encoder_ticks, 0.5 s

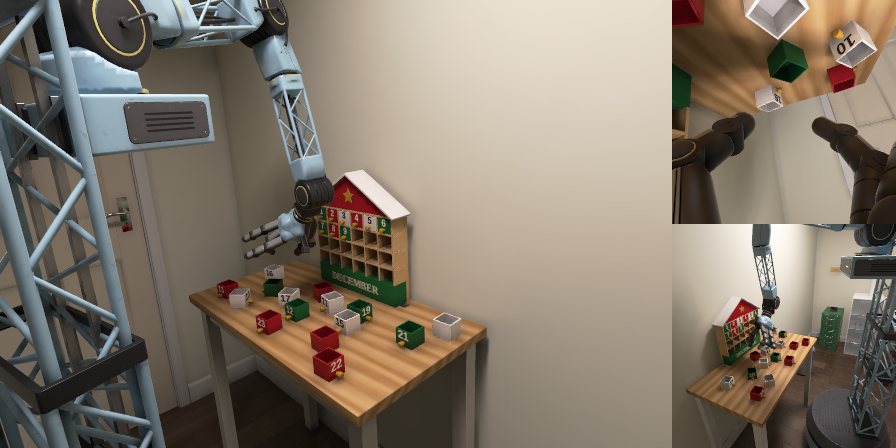R joints -13 74 -15 112 -66 -58 -69, 618 168 167, 20 65 -73, -84 50 22, 60, tips 0 -43 176, 30 123 158, 0 41 178, -30 125 157. Torso joints 859. Camera -294 -697 562, 78 57 -25, 57 -82 -7
1901,2888,1879,3318,1298,1388,1258,60,0,-43,176,30,123,158,0,41,178,-30,125,157,859

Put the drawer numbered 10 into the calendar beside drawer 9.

1797,2955,1831,3157,951,1362,1239,61,0,-43,176,30,125,157,0,41,178,-30,124,157,859
